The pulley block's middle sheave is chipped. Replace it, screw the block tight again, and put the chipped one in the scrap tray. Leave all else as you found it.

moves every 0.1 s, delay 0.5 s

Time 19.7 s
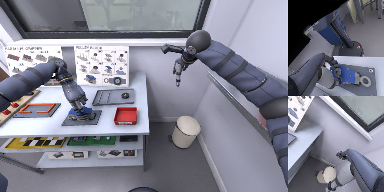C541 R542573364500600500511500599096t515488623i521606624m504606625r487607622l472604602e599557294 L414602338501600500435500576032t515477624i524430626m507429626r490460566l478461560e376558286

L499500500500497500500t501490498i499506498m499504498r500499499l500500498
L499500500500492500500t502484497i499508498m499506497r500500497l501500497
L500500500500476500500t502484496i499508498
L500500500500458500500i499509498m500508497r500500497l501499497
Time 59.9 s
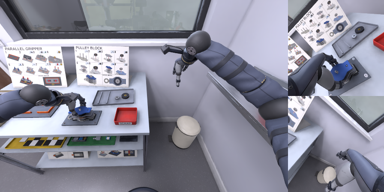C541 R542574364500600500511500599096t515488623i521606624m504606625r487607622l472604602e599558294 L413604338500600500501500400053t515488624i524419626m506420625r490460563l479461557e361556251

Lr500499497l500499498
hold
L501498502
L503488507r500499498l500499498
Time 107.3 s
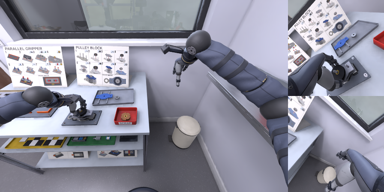C541 R542573364500600500511500599096t515488623i521606624m504606625r487607622l472604602e599557294 L413608338500600500501500400046t516485624i524424625m506424625r490457556l478459551e361556251

L500482500t500503500i500497500m500497500
L501468502t500504500i500496500m500496500
L506465514500499500500t500510500i500489500m500488500r500501502l500500503
L512472528t500510500i500487500m500487500r500502506l500501503
Re500500501 L517489542500499500500r500501504l501503504e513492546
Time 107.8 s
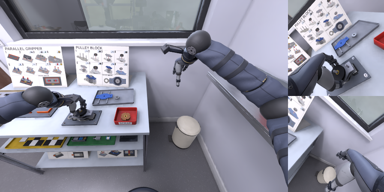C541 R542573364500600500511500599096t515488623i521606624m504606625r487607622l472604602e599557294 L413607338500600500501500400050t515488624i524422625m506423625r490457556l478459551e361556251

L519505549500498501500l501502505e518491549
L520511552500498501500r500500502l500500503e522495551
L520512551501498500500i499500500l500500503e525499548
L521516550501498500500r500500502
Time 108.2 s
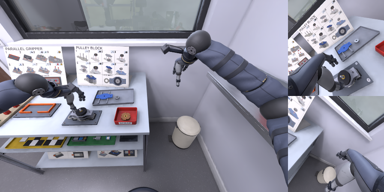C541 R542573364500600500511500599096t515488623i521606624m504606625r487607622l472604602e599557294 L416594344500600500502500400069t515496625i524412626m506412626r490458559l478459553e363555259

L518519547501498500500r500500502
L513525533r500500502l501500501
L507527517501499500500r500500502
L502518506
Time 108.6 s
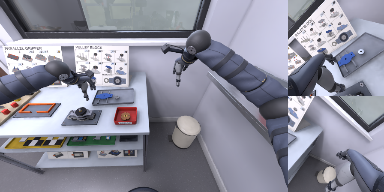C541 R542573364500600500511500599096t515488623i521606624m504606625r487607622l472604602e599557294 L424597365500600499504499400077t515499624i524407625m506408625r490459562l478460557e372552280

Lr500501501
Lr500501501
hold
L500503500t500496500i500504500m500504500
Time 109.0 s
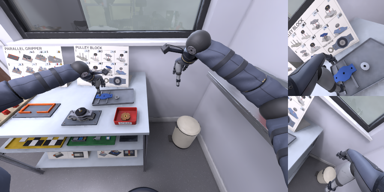C541 R542573364500600500511500599096t515488623i521606624m504606625r487607622l472604602e598557294 L430607380500600499506499400077t515499624i523408625m506408625r490459564l479461559e381555292

L499512500t500495500i500505500m500505500
L498522500500501500500m500505500
L499522500t500495500i500505500m500505500e500505500
L500517500t499495500i500505500m500505500e501502501
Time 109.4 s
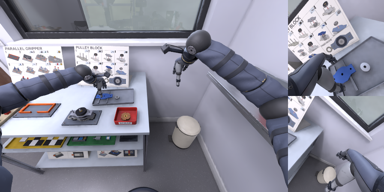C541 R542573364500600500511500599096t515488623i521606624m504606625r487607622l472604602e599557294 L431608381500600500506500400077t515499624i523408625m506408625r490460566l479461559e382556293

L500509500i500505500m500505500
L500505500t500496500i500505500m500505500
Lt500496500i500505500m500505500
Lt500496500i500505500m500505500
